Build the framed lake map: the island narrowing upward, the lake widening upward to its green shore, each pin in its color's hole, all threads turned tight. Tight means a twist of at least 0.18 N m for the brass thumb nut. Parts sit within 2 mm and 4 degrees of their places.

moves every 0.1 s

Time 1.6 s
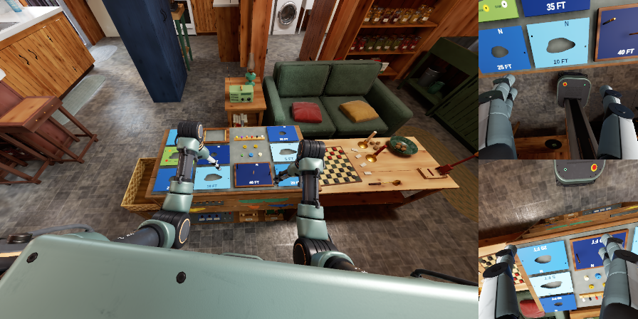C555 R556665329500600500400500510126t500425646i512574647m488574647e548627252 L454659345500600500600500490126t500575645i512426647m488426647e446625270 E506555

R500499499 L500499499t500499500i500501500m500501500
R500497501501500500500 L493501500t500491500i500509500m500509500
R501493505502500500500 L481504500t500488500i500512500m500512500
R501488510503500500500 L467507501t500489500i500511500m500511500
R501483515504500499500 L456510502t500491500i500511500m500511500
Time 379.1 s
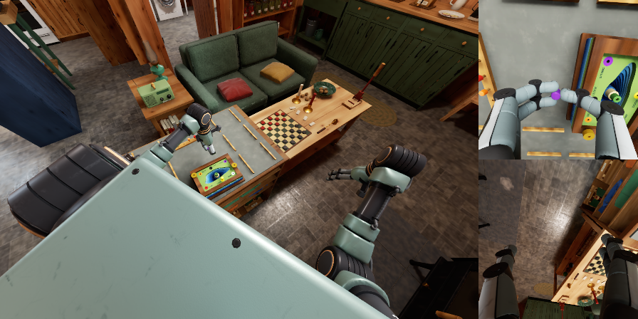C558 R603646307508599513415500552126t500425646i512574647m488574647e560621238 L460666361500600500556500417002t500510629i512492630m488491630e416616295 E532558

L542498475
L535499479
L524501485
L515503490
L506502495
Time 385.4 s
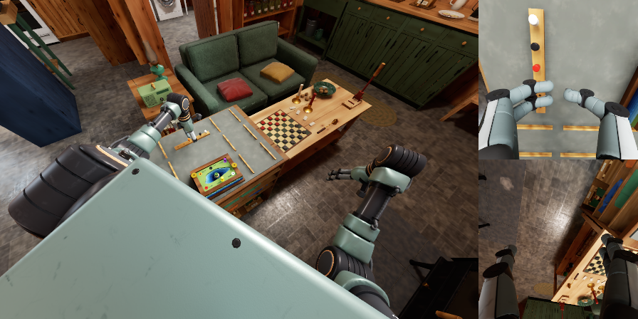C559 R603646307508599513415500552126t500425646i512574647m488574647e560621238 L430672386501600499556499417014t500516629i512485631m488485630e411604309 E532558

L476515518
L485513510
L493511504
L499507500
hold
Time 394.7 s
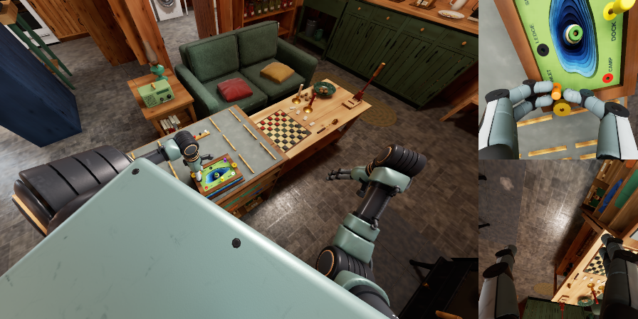C558 R603646307508599513415500552126t500425646i512574647m488574647e560621238 L449672332500600499525499403014t500516630i512485631m488485631e390602281 E532558

L500483500
L498481506
L495486516
L491491532500498500500
L487496546500496500500
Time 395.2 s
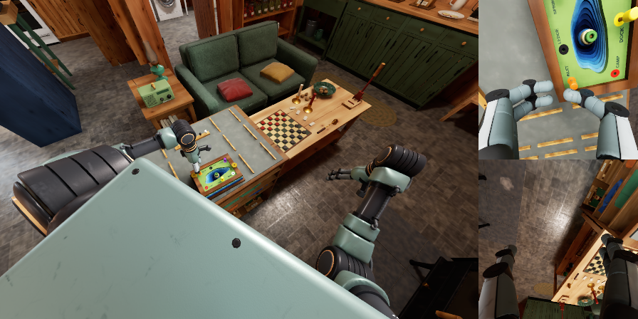C558 R603646307508599513415500552126t500425646i512574647m488574647e560621238 L446666342500600499526500404014t500516630i512485631m488485631e387594289 E532558

L485499554500493500500
L484500555501491500500
L484499555501490500500
L484500555501490500500
L485504555501490500500
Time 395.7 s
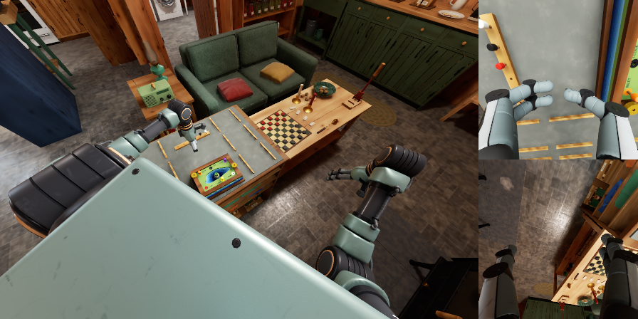C558 R603646307508599513415500552126t500425646i512574647m488574647e560621238 L438666371501600499542499409014t500516630i512485631m488485631e398601299 E532558

L485509555501490500500
L486514549501491501500
L487517545501491501500
L490517535501492501500
L492515527501494501500
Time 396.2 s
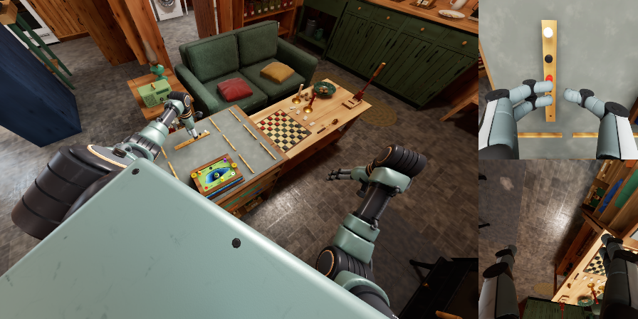C559 R603646307508599513415500552126t500425646i512574647m488574647e560621237 L431674393501600499555498417014t500516630i512485631m488485631e419604314 E532558

L495513516
L497511506
L499507501
hold
hold
hold
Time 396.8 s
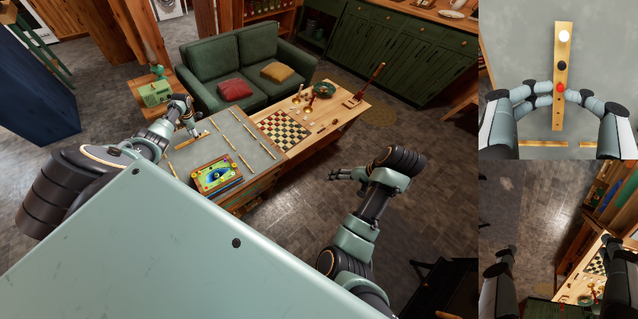C559 R603646307508599513415500552126t500425646i512574647m488574647e560621237 L430679397500600500556500417014t500516630i512485631m488485631e425603319 E532558

hold
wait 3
L502499496
L503500495
L502502495
L501503497
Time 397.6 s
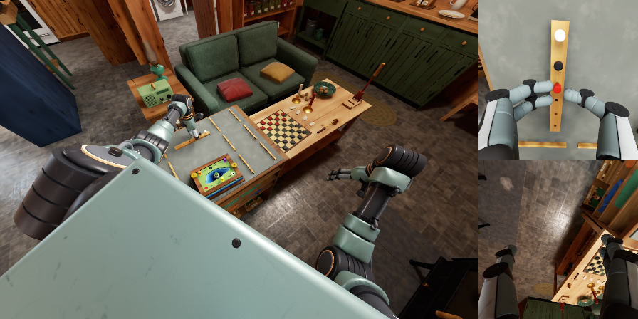C559 R603646307508599513415500552126t500425646i512574647m488574647e560621238 L431680396500600500556500417014t500516630i512485631m488485631e425603318 E532558

L500505498
L500507499
L500506499
L501504499
hold
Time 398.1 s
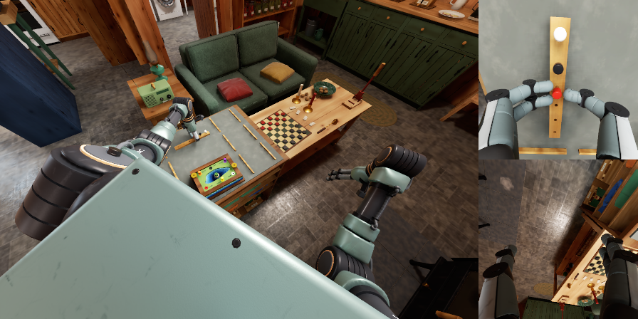C559 R603646307508599513415500552126t500425646i512574647m488574647e560621237 L431683396500600499556499417014t500516630i512485631m488485631e426604319 E532558

hold
hold
Lt500494500i500505500m500505500
hold
Li500505500m500505500
Lt500496500i500505500m500505500
